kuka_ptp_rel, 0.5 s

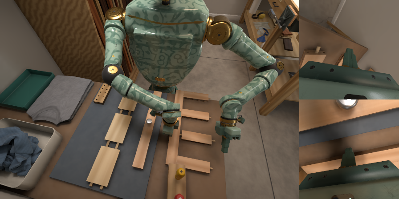R joints 84 -9 -106 70 107 -87 16, 429 100 816, 0 -1 -100, -100 -2 0, 0. L joints 17 67 -35 123 39 -72 9, 480 367 863, 67 12 -73, 66 35 66, 0. Torso joints 316. Base. Camera 780 112 1569, -57 -17 -80, -24 97 -3

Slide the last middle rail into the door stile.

R: GRIP(0.3)
L: PTP_REL {A1 5.25, A2 3.13, A3 -6.67, A4 -2.10, A5 23.36, A6 -3.06, A7 -26.05}
